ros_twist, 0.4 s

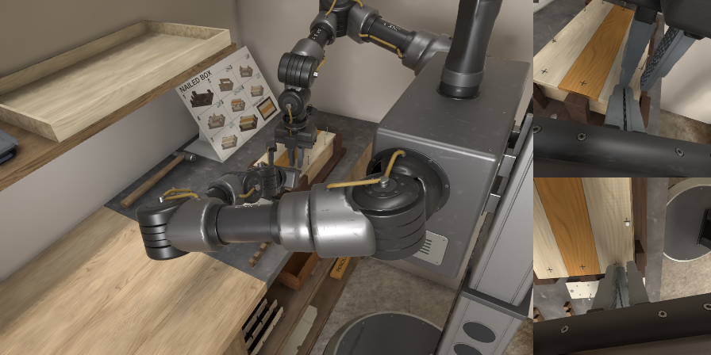R 442 -95 925, 1 1 -100, -99 -17 -2, 14. L 450 -78 900, 14 -86 -49, -99 -16 0, 1. Base. Camera -35 672 1589, 48 -62 -62, -83 -56 -9

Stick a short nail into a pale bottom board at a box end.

right_twist: {linear: {x: 0.001, y: 0.003, z: 0.030}, angular: {x: 0.00, y: 0.00, z: 0.00}}
right_gripper: {position: 0.014}
left_twist: {linear: {x: 0.000, y: 0.000, z: 0.000}, angular: {x: 0.00, y: 0.00, z: 0.00}}
left_gripper: {position: 0.000}
cmd_vel: {linear: {x: 0.000, y: 0.000}, angular: {z: 0.000}}
